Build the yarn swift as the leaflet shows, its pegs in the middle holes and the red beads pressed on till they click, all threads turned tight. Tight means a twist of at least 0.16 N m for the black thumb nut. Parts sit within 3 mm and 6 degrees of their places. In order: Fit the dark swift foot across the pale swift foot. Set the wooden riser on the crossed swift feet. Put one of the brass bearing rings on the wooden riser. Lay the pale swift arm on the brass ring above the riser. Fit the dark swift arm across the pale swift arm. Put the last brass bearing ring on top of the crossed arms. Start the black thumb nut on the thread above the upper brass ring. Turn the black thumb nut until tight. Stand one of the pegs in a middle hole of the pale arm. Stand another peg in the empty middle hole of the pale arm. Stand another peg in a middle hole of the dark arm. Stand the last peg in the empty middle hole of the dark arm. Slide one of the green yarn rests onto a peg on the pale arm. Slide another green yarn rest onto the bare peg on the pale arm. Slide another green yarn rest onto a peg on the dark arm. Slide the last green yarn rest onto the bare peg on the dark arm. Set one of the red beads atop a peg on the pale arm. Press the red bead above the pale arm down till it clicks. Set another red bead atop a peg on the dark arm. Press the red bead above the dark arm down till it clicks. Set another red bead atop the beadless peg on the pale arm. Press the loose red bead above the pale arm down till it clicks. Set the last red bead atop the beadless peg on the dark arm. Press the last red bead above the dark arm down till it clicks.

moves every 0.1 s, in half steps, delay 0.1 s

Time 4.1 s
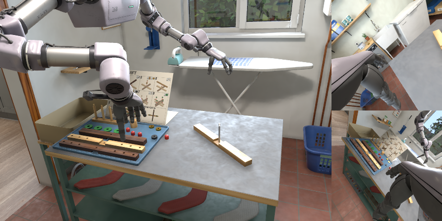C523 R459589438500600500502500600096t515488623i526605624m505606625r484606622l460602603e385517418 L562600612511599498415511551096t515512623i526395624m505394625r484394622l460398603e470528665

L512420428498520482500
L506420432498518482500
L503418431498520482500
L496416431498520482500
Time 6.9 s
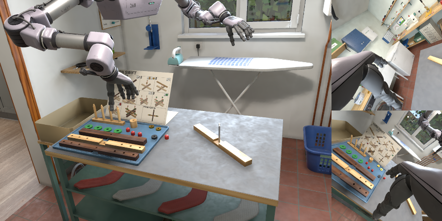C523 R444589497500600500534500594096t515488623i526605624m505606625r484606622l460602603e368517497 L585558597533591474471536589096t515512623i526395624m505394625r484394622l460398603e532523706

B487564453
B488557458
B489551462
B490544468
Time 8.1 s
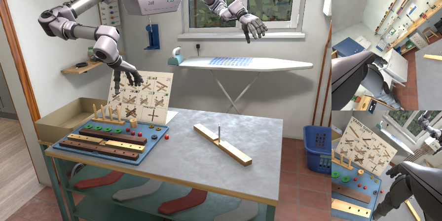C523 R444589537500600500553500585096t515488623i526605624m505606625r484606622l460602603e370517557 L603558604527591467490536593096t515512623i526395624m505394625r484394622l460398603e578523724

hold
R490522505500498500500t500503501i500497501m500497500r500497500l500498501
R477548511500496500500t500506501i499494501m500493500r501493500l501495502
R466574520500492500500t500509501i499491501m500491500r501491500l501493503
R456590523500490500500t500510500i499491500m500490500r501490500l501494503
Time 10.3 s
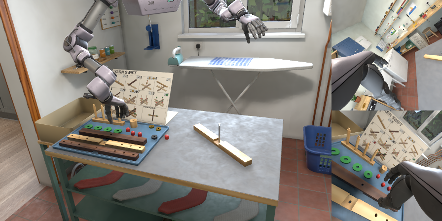C523 R424632547500600500540500592049t515515624i523579625m505579625r486579622l465580609e381547584 L603558604527591467490536593096t515512623i526395624m505394625r484394622l460398603e578523724

R498542512500498500500
R497560520
R497566520
R495566520
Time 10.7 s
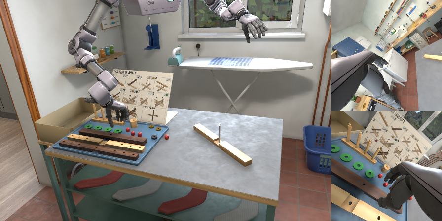C523 R424637549500600500539500592049t515515624i523579625m505579625r486579622l465580609e386551587 L603558604527591468490536593096t515512623i526395624m505394625r484394622l460398603e578523724

R495566520498498499500
R497564516
R499558510
R501548504
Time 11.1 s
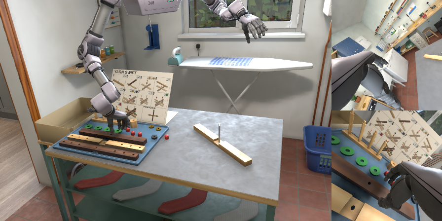C523 R423651553501600500538500592049t515515624i523579625m505579625r486579622l465580609e395558590 L603558604527591468490536593096t515512623i526395624m505394625r484394622l460398603e578523724

R499536502
R498518499
hold
R500500500
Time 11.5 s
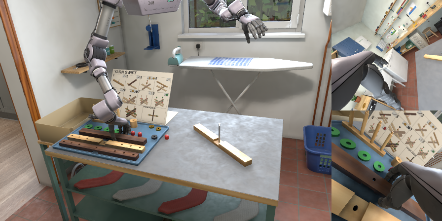C523 R423661554501600500538500592049t515515624i523579625m505579625r486579622l465580609e401561589 L603558604527591467490536593096t515512623i526395624m505394625r484394622l460398603e578523724

hold
Rt500502500i500498500m500498500r500498500l501497500
Rt500506500i500495500m500495500r500495500l501494500
Ri500495500r500495500l501494500
Rt500504500i499495500m500495500r500495500l501494500
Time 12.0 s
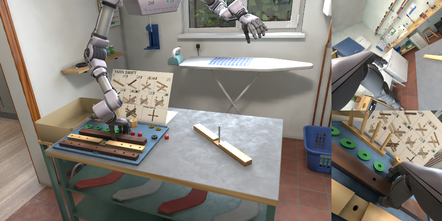C523 R423661554500600500538500592042t515518624i523575626m505576625r487576622l466575609e401561589 L603558604527591467490536593096t515512623i526395624m505394625r484394622l460398603e578523724

Rt500504500i499495500m500495500r500495500l501495500
Rt500499500i499495500m500495500r500495500l501495500
Rt501509499i500495499m500498500r500498500
Rt503531491i499486496m500494498r500496499
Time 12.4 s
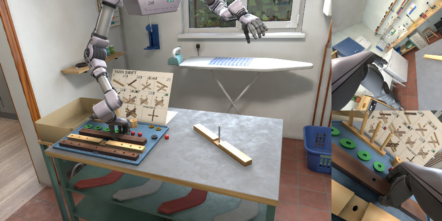C523 R423661554500600500538500592037t515518624i523571626m505571625r487571622l467569609e401561589 L603558604527591467490536593096t515512623i526395624m505394625r484394622l460398603e578523724

Rt506549479i498477492m500489496r500494498
Rt507551474i498473490m500487495r501492498l500497500
R500496500t507552473i498470489m500484494l500497500
R500480500l500497500
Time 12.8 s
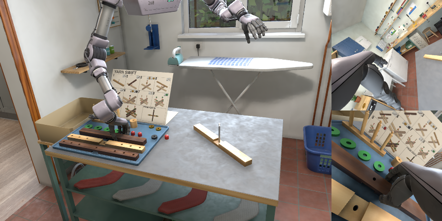C523 R423661554500600500538500592033t515523624i523571625m505571625r487571622l468568609e401561589 L603558604527591467490536593096t515512623i526395624m505394625r484394622l460398603e578523724

R498458499l500497500
R498440499500498500500l500497500
R500426500500496500500
R502412501502488501500
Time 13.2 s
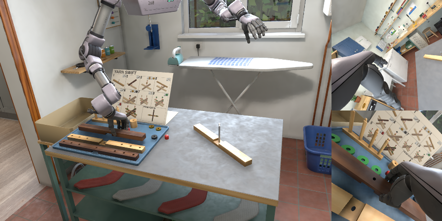C523 R423651554501600499538500593033t515523624i523571626m505571625r487571622l468567609e395558591 L603558604527591467490536593096t515512623i526395624m505394625r484394622l460398603e578523724

R500400500502480501500
R500398500500474500500
R501404503500476500500l500497500
R502418501502480501500
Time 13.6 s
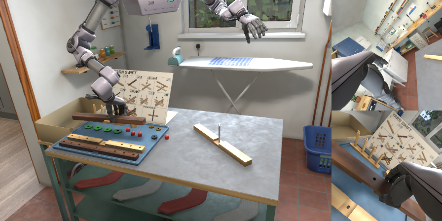C523 R423631554501600499524501597033t515523624i523571626m505571625r487571622l468567609e382549590 L603558604527591467490536593096t515512623i526395624m505394625r484394622l460398603e578523724

R500442500502486501500
R500470500m500483494l500497499
R500490500501496498500
hold
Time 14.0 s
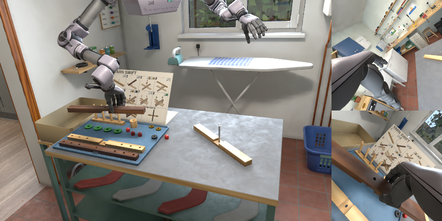C523 R423621554501600499515500599033t515523624i523571626m505571625r487571622l468565609e375541585 L603558604527591467490536593096t515512623i526395624m505394625r484394622l460398603e578523724

Ri497469488l499499500
R500500500501502503500
hold
Rl499499500 B502501503
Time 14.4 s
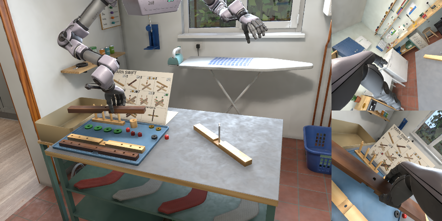C523 R423621554501600500515500599033t515523624i523571626m505571625r487571622l468565609e375541585 L603558604527591467490536593096t515512623i526395624m505394625r484394622l460398603e578523724

Rl499499500 B508505512
Rl499499500 B517511525
Rl499499500 B526517539
Rt506551473l499499500 B533523551
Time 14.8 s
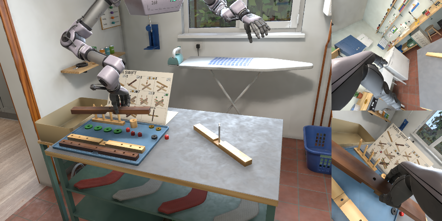C523 R432621550501600500511500599033t515523624i523571626m505571625r487571622l468565609e380541580 L609558609529591469485536592096t515512623i526395624m505394625r484394622l460398603e579523726

Rl499499500 B540528562
Rl498499500 B545532569
Rl498499500 B548535575
Rl498499500 B550537578
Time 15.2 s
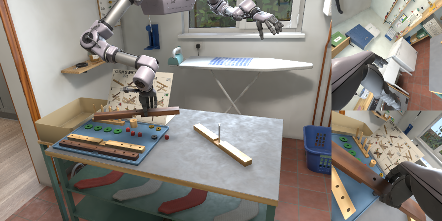C523 R469621537501600500492500600033t514523624i523571626m505571625r487571622l468566609e410541559 L633558627534591474469537588096t515512623i526395624m505394625r484394622l460398603e581523736

Rr501491497l498499500 B550537579
Rl498499500 B548535576
Rl498499500 B545533572
Rt507551473r501492498l498499500 B542530566
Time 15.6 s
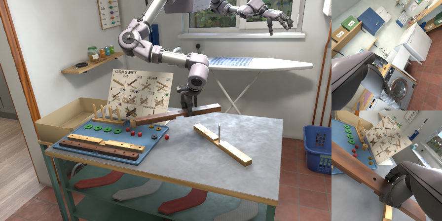C523 R518621532501600500470500595033t514523624i523571626m505571625r487571622l468566609e456541540 L657558656539591482450537579096t515512623i526395624m505394625r484394622l460398603e582523751

Rl498499500 B537527558
Rl498499500 B530521547
Rl498499500 B522515533
Rl498499500 B514509521
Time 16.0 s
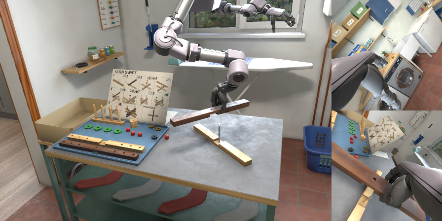C523 R551621535500600500455500589033t514523624i523571626m505571625r487571622l468566609e492541533 L669558680541591489438536570096t515512623i526395624m505394625r484394622l460398603e580523762

Rl498499500
Rl498499500
Rl497499500
Rl497499500
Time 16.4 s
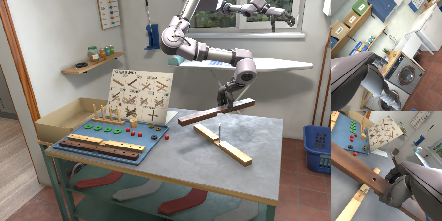C523 R556621536500600500453500588033t514523624i523571626m505571625r487571622l468566609e499541532 L670558683541591490437536568096t515512623i526395624m505394625r484394622l460398603e580523764

Rl497499500
Rl497499500
Rm500483493l497499500
Rl497499500
Rl497499500
Rl497499500
Rl497499500
R500510500l497499500
R502524501l497499500
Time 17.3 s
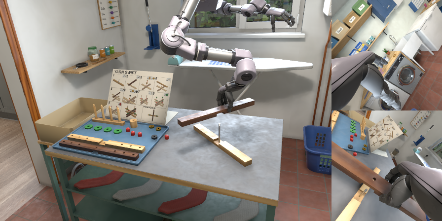C523 R556621536501600500453500588033t514523624i523571626m505571625r487571622l468566609e499541532 L671558683541591490437536568096t515512623i526395624m505394625r484394622l460398603e580523764

R503534503l497499500
R503534503l497499500
R502522501l496499500
R500510500l496499500
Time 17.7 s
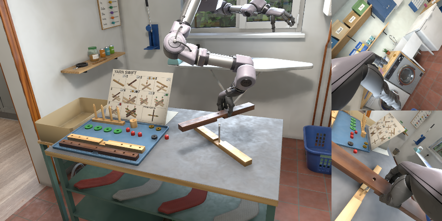C523 R557628536501600501453500588033t514523624i523571626m505571625r487571622l468566609e501547538 L671558683541591490437536568096t515512623i526395624m505394625r484394622l460398603e580523764

Rl496499500
R500498500l496499501
Rt508551473l496499501
Rl496499500
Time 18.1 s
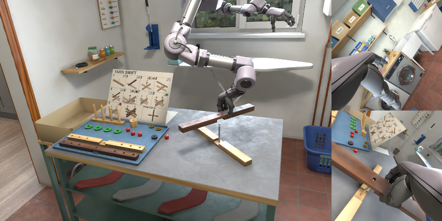C523 R557629536501600500453500588033t514523624i523571626m505571625r487571622l468566609e502548539 L671558683541591490437536568096t515512623i526395624m505394625r484394622l460398603e580523764

Rl496498500
Rt507551473l496499500
Rl496499500
Rl496499500
Rl496499500
R503508499500498500500l496499500
